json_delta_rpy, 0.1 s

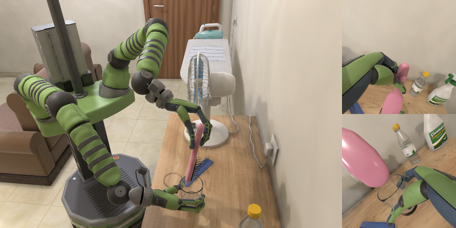R 866 61 944, -8 91 -40, 100 8 0, 83, tips 15 -9 144, 23 89 144, 6 91 143. L 885 67 1175, 69 -25 -68, -42 -90 -10, 15, tips 15 -29 147, 23 -58 144, 6 -59 144. Camera 1325 -322 1676, -68 47 -56, 60 80 -6

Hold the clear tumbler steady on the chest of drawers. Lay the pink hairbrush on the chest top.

{"right": {"grip": 0.58}, "left": {"position": {"x": 0.0, "y": 0.1, "z": 0.3}, "grip": 0.00}}
